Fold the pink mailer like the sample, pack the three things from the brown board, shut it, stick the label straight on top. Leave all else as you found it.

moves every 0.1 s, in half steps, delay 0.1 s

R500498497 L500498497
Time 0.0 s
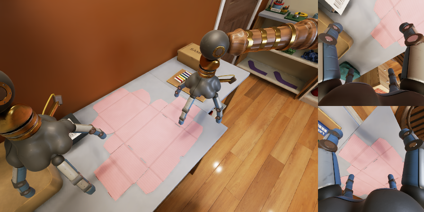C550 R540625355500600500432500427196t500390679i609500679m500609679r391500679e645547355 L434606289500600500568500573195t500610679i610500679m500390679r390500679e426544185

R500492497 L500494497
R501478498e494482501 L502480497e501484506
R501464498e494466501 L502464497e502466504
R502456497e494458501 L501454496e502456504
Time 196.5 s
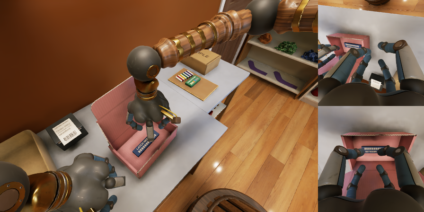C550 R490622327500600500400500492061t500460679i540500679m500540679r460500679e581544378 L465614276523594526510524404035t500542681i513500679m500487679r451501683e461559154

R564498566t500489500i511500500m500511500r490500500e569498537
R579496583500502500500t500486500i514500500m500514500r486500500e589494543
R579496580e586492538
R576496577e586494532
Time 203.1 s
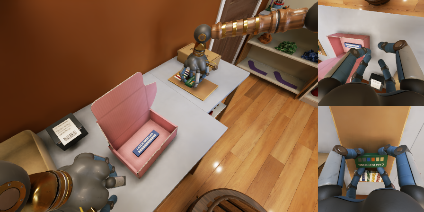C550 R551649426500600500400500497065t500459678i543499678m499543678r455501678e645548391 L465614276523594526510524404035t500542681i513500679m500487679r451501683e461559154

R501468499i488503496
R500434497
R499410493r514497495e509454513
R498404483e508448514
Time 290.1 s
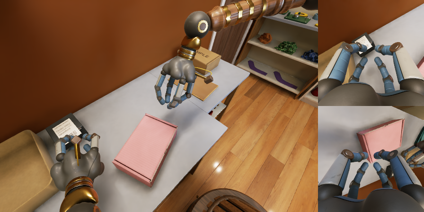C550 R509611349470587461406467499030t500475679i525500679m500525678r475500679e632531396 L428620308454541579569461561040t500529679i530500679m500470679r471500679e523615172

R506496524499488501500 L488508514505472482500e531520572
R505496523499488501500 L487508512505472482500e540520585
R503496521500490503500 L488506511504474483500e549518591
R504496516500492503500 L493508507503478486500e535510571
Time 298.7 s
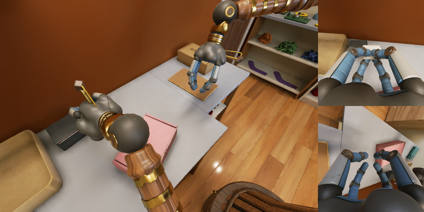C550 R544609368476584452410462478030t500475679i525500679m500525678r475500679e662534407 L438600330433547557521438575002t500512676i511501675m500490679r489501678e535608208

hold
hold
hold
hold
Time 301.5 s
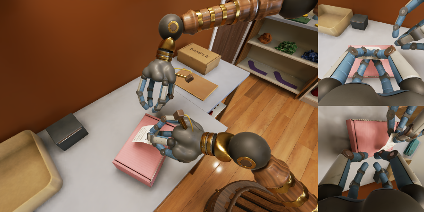C550 R493612344476585452410462478030t500475679i525500679m500525678r475500679e612535390 L494613313421547540503438578001t500511676i511500675m500490679r489501678e624618221

hold
hold
hold
R502498496
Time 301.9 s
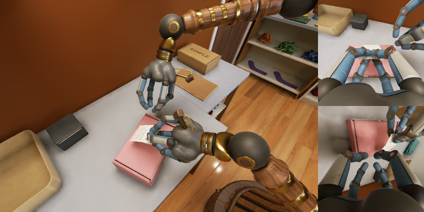C550 R493612344476585453410462478030t500475679i525500679m500525678r475500679e612535390 L494613313421547540503438578002t500512676i511500675m500490679r489501678e623618221

hold
R500498497
hold
hold
Le500498510
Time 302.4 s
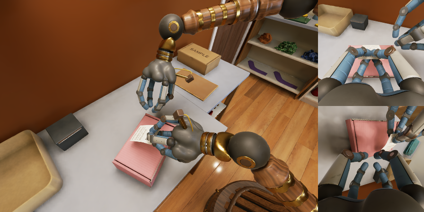C550 R493611344476585453410462478030t500475679i525500679m500525678r475500679e612535390 L494613313421547540503438578002t500512676i511500675m500490679r489501678e623618221

Le512494521
Le519490529
Le524486532
Le525484534
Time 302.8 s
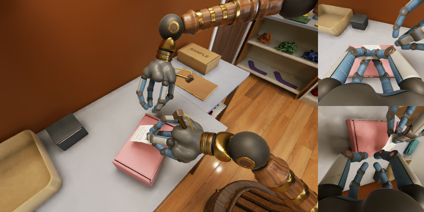C550 R493612344476585453410462478030t500475679i525500679m500525678r475500679e612536390 L494613313421547540503438578002t500512676i511500675m500490679r489501678e627616225

Le525484536
Le526482538
Le525480539
Le525480539
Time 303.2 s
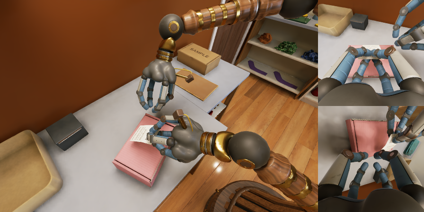C550 R493612344476585453410462478030t500475679i525500679m500525678r475500679e612535390 L494613313421547540503438578002t500512676i511500675m500490679r489501678e634613232

Le524478542
Le523476543
Le522474542
Le519474542
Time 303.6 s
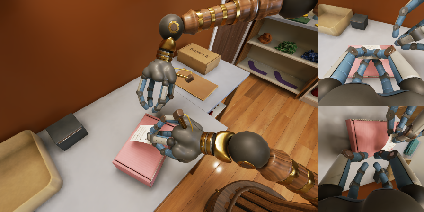C550 R493611344476585453410462478030t500475679i525500679m500525678r475500679e612535390 L494613313421547540503438578002t500512676i511500675m500490679r489501678e642606243

L502502499e518474540
L500520500500498500500t500495497m500515491
R498500491 L498538501
R478508464 L498538501
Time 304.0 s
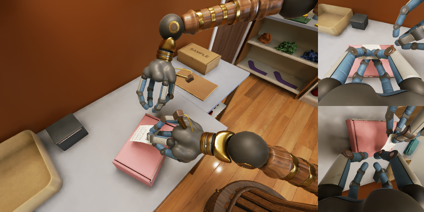C550 R493611344476585452410462478030t500475679i525500679m500525678r475500679e612535390 L494615314421547540502438578002t500512676i511500675m500490679r489501678e645602248

R458516434e447508458 L500528497
R457520426502500499500e447506455 L505524493502500499500
R466516437e454508460 L508522491
R474516444e463510465 L512522493
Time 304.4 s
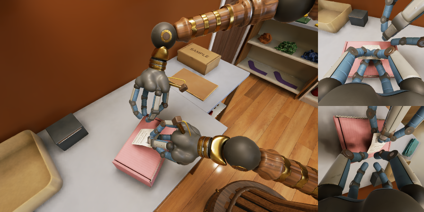C550 R486615333477585452410463478030t500475679i525500679m500525678r475500679e604537383 L494622314421547539502437578002t500511676i511500675m500490679r489501678e646602246

R477518447e465512464 L512520495
R477522447e468518462 L509520495
R478526451e469516463 L508518494e508490509
R487528469 L506512495
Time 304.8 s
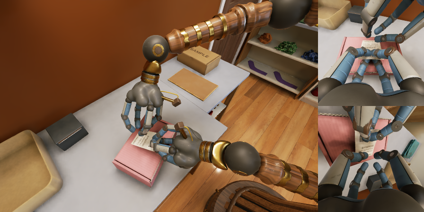C550 R480619322477585453410463478030t500475679i525500679m500525678r475500679e597539376 L496627313421547540502437578002t500511676i511500675m500490679r489501678e648602244

R497526490
R502526499 L502498499
R502526499
R502520499
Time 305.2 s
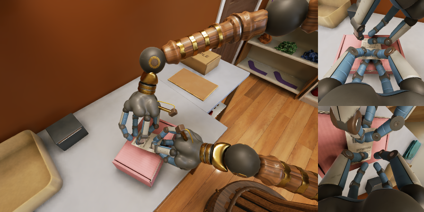C550 R478626318476585453410463478030t500475679i525500679m500525678r475500679e594542372 L497629312421547540502437578002t500511676i511500675m500490679r489501678e649601245

R502512499
R502508499
R503508497
R500508497
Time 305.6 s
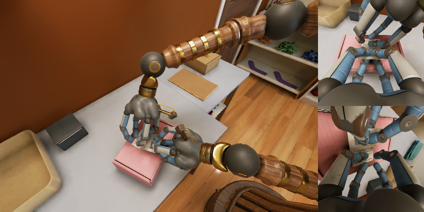C550 R478629318476585453410463478029t500476678i525500679m500525678r476500679e594544371 L497629312421547539502437578002t500511676i511500675m500490679r489500678e649601245

R500506497
Rt500497502 Lt500494497i492496496m500516490r515500491
Lt500495497i493496497m500515491r514500492
Rt500496502r498499501
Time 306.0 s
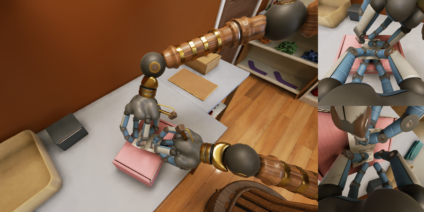C550 R478629318476585453410463478028t500477678i525500679m500525678r477501678e594545371 L497629312421547539502437578002t500511676i511500675m500490679r489500678e649601245

Li493496496
Rt500495502r497499501 Lt500496498i495497497m500512493r511500494
Rt500495503r497498502 Lt500499499i498499499m500504498r504500498
Rt500494503 L502496499t500501500i501500500m500499500r499500500
Lt500501500i501500500m500499500r499500500
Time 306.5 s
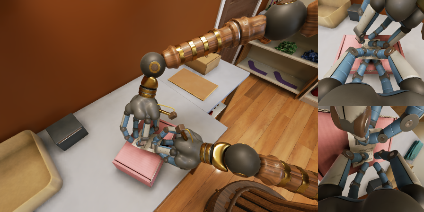C550 R478629318476585453410463478028t500477678i525500679m500525678r476500678e594545371 L497629312421547539502437578002t500512676i511500675m500490679r489500678e649601245

Rt500494503r496499502 Lt500502500i502500500m500498500r498500500
Rt500493503 Lt500502500i503500500m500498499r498500499
Lt500505500i506500500m500493499r494500499
Rr495499502 Lt500505501i506500502m500488499r493500500
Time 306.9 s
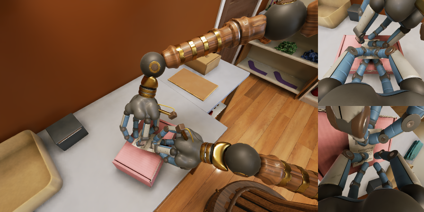C550 R478629318476585453410463478028t500477678i525500679m500525678r477500679e594545371 L497628313421547540502437578007t500514676i514500675m500487679r486500679e649601246

Rt500492503 Lt500505502i505500503m501488499r493501501
Rt500492504r495499502 L501498494t500504502i504500503m502489500r494501501
Lr497500501
Rr495500502 Lt500502501r499500500
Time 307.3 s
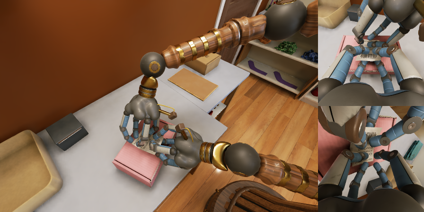C550 R478629318476585453410463478029t500476678i525500679m500525678r476499679e594545371 L497628313421547540502437578022t500520678i520500678m500479677r479500679e649601246

Rr495500502 Lm500494502
Rt500492503
Lm500495503
Rr495501502
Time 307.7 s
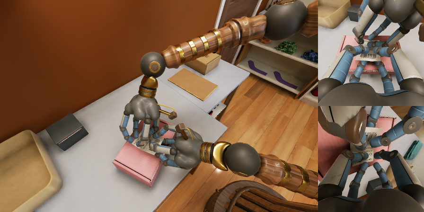C550 R478629318476585453410463478029t500476679i525500679m500525678r476499679e594545371 L497628313421547540502437578024t500521679i521500678m501477677r478500679e649601246

Rt500491503r494501502
Lm499495503
Lm499496503
Rt500491504
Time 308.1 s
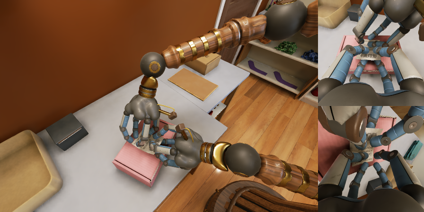C550 R478629318476585453410463478030t500476678i525500679m500525678r475500679e594545371 L497628312421547540502438578025t500522679i521500678m501477678r478500679e649601246

hold
Lm498498501
Lm498499501
Rt500491504 Le506486523
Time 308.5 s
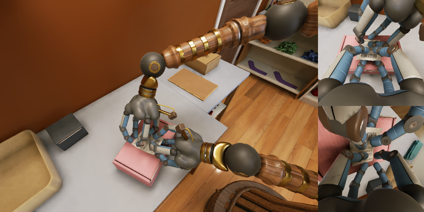C550 R478629318476585453410462478030t500476678i525500679m500525678r475500679e594545371 L497628312421547539502438578026t500522679i521500678m501476680r478500679e649601246

Lm498500500e514470548
Le516464554
Le513462554
Le511460554
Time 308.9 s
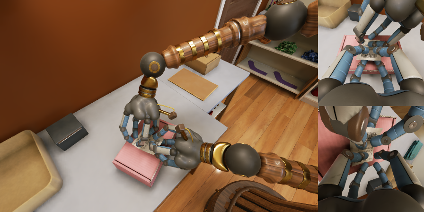C550 R478629318476585453410463478030t500476679i525500679m500525678r475500679e594545371 L497628312421547539502438578025t500522679i521500678m500477680r478500679e652596253

Rt500491504r496500502 Lm498500500e507462552
Le505462550
Le502460550
Lr501499500e500460550
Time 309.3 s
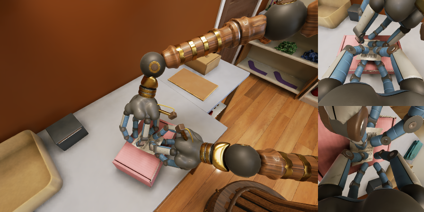C550 R478629318476585453410463478030t500476679i525500679m500525678r474500679e594545371 L497628312421547539502438578025t500522679i521500678m500478680r478500679e654587264

Lm498500499r500499500e498460548
Rr497500502 L502500499e497462544
L509500495e504474523
L515498490
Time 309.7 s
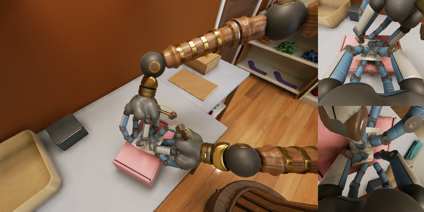C550 R478629318476585453410463478030t500475679i525500679m500525678r475500679e594545371 L497628312421547540502438578023t500522679i521500678m500479678r479500679e655578274

Rr497499502 L521498488
L523498486m498498501
L525498487
L527496483m499498501
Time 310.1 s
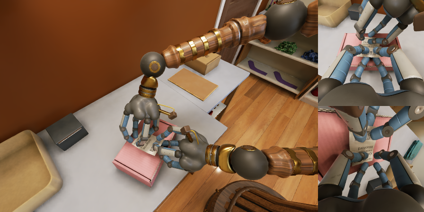C550 R478629318476585453410462478030t500475679i525500679m500525678r475500679e594545371 L501628310421547540502437578023t500522679i521500678m499479678r479500679e659576273

Rt500492503 L528492477m501500500
L523490471m502500500
L505486456
L491480442e495510497
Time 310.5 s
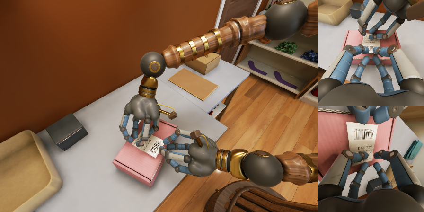C550 R478629318476585453410462478030t500475679i525500679m500525678r475500679e594545371 L507626306421547540502437578024t500522679i521500678m499478679r478500679e664575268

Rr497499501 L485480435e489514499
Rt500493503 L483478436m500501500
L484478433
Rr497498501 L484478433
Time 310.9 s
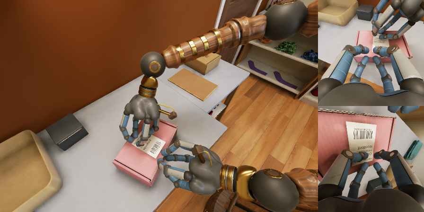C550 R478629318476585453410462478030t500475679i525500679m500525678r475501679e594545371 L504622293421547540502437578024t500522679i521500678m500478679r478500679e663578266

L484478433
L485480437
L491488464
L497496487
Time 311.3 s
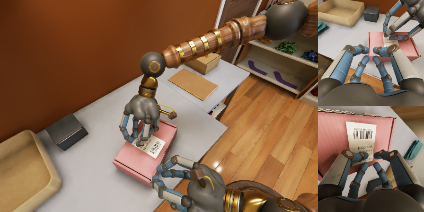C550 R478629318476585453410463478030t500475679i525500679m500525678r475501679e594545371 L500617279421547540502437578024t500522679i521500678m500478679r478500679e659584262

hold
hold
hold
R505496496507500496500r498497501
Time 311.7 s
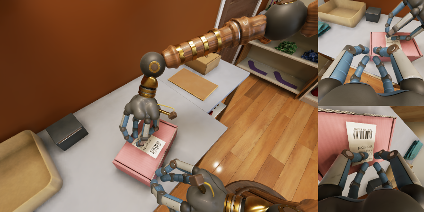C550 R478629318476585453410463478030t500475679i525500679m500525678r475501679e594545371 L500617277421547540502437578024t500522679i521500678m500478679r478500679e659585262

R508482494515500493500t500494503e482460497
R509474490521502491500r499499500
R515474487522502489500t500503499r501501499
R526486481525502487500t500505497r502502499
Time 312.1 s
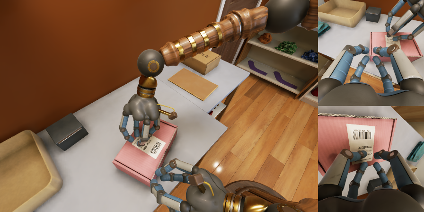C550 R479626317480590461408469476036t500469682i525500679m500525678r473498680e591537371 L500617277421547539502437578024t500522679i521500678m500478679r478500679e659585262

R534498482528504484500
R539504481530506483500t500503498
R540508480530506483500t500501500e465460464
R539508481530506483500e460464455
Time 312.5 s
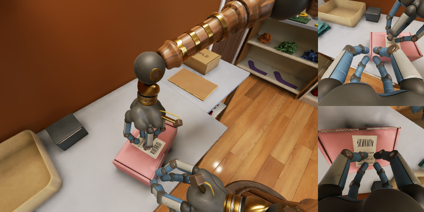C550 R486626314489598481405484474031t500474679i524500679m500525678r475500679e586527367 L500617277421547540502437578024t500522679i521500678m500478679r478500679e659585262

R536508483528506484500e465474454
R524510488517504489500
R509514495506500495500
R503518500
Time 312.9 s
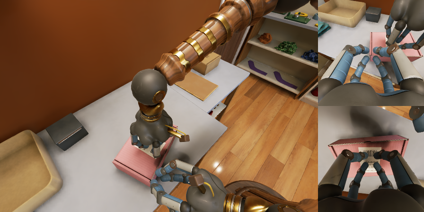C550 R493628312500600500403500477030t500475679i524500679m500525678r475500679e579522359 L500617277421547540502437578024t500522679i521500678m500478679r478500679e659585262

R503516500
R502508499
hold
hold
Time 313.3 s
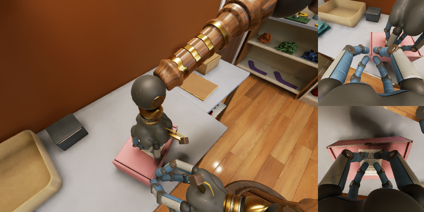C550 R493631312500600500403500476030t500475679i525500679m500525678r475500679e579524359 L500617277421547539502437578024t500522679i521500678m500478679r478500679e659585262

hold
R502498499500498500500
R502500499500496500500
R502500499500494500500
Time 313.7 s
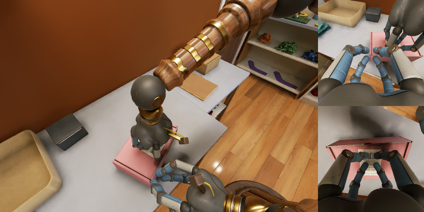C550 R493631312500600500403500475030t500475679i524500679m500525678r475500679e579524358 L500617277421547540502437578024t500522679i521500678m500478679r478500679e659585262

R503498500500492500500
R503498500500492500500
R502498499501494502500
R503500497501496502500
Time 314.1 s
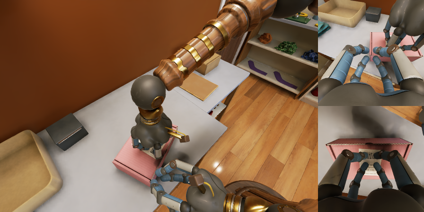C550 R493631312500600500405500470030t500475679i524500679m500525678r475500679e579524359 L500617277421547540502437578024t500522679i521500678m500478679r478500679e659585262

R502500499500498500500
R502498499
hold
hold
R502500499
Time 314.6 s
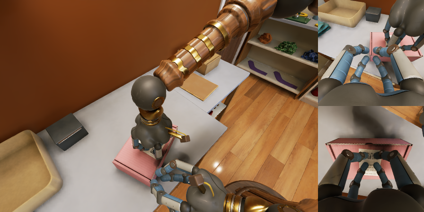C550 R493631312500600500405500468030t500475679i525500679m500525678r475500679e579524359 L500617277421547540502437578024t500522679i521500678m500478679r478500679e659585262

R502502499
R502502499500498500500
R502502499500494500500
R502502499500492500500
R502502499500494500500
R503502497500494500500r499501501
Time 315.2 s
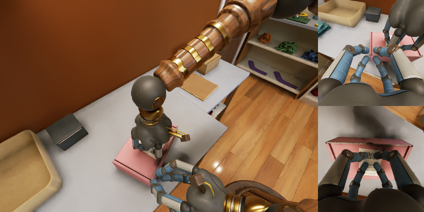C550 R493631312500600500406500465030t500475679i525500679m500525678r476499678e579524358 L500617277421547540502437578024t500522679i521500678m500478679r478500679e659585262

R503502497500492500500m501500501e495498494
Rr498502501
hold
Rm501501501
